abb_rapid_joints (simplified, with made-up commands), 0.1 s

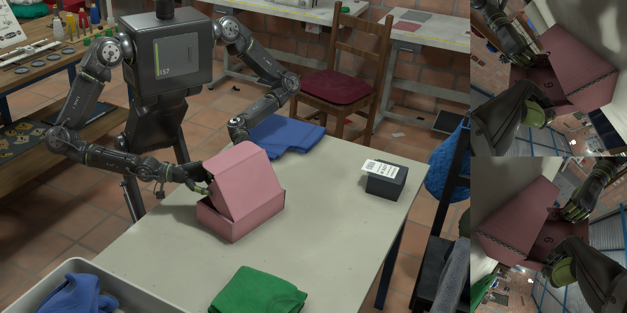R joints 16 41 -49 104 37 6 -83, 508 -84 136, 99 16 -5, -15 99 7, 0, tips 15 34 123, 21 48 125, 4 50 124, -12 60 120, -27 49 109. L joints 26 45 -79 117 -64 -55 19, 456 116 133, 95 30 -6, -30 95 -7, 0, tips 15 -36 124, 21 -48 123, 4 -49 123, -12 -50 121, -28 -60 109. Torso joints 438. Base. Camera 1605 -667 1059, -72 43 -54, 50 86 2
T_ROB_R: MoveAbsJ [16.0,41.1,-48.7,104.3,36.5,6.2,-82.9], v10, fine, tool0;
T_ROB_R: g_MoveTo 0.4;
T_ROB_R: Set_thumb [15.0,34.0,123.2];
T_ROB_R: Set_index [21.2,48.5,124.6];
T_ROB_R: Set_middle [4.2,50.4,123.6];
T_ROB_R: Set_ring [-12.4,59.5,120.0];
T_ROB_R: Set_little [-27.4,49.2,109.0];
T_ROB_L: MoveAbsJ [25.8,44.8,-79.0,117.3,-63.8,-54.5,18.7], v10, fine, tool0;
T_ROB_L: g_MoveTo 0.0;
T_ROB_L: Set_thumb [14.8,-35.6,124.2];
T_ROB_L: Set_index [20.8,-47.5,123.5];
T_ROB_L: Set_middle [4.5,-49.0,122.9];
T_ROB_L: Set_ring [-12.3,-50.5,120.7];
T_ROB_L: Set_little [-27.8,-59.9,108.6];
Set_torso [437.9];
Set_base [0.0,0.0,0.0];

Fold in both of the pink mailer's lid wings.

T_ROB_R: MoveAbsJ [15.8,41.1,-48.6,104.3,36.5,5.9,-83.0], v30, fine, tool0;
T_ROB_R: g_MoveTo 9.6;
T_ROB_R: Set_thumb [16.0,30.0,123.2];
T_ROB_R: Set_index [22.2,56.5,126.6];
T_ROB_R: Set_middle [4.2,56.4,123.6];
T_ROB_R: Set_ring [-12.4,65.5,120.0];
T_ROB_R: Set_little [-27.4,54.2,109.0];
T_ROB_L: MoveAbsJ [25.8,44.8,-78.9,117.2,-63.9,-54.5,19.0], v10, fine, tool0;
T_ROB_L: Set_thumb [19.5,-59.2,115.0];
T_ROB_L: Set_index [19.2,-34.1,116.3];
T_ROB_L: Set_middle [4.8,-43.3,120.0];
T_ROB_L: Set_ring [-11.9,-47.7,119.5];
T_ROB_L: Set_little [-27.8,-60.2,108.6];
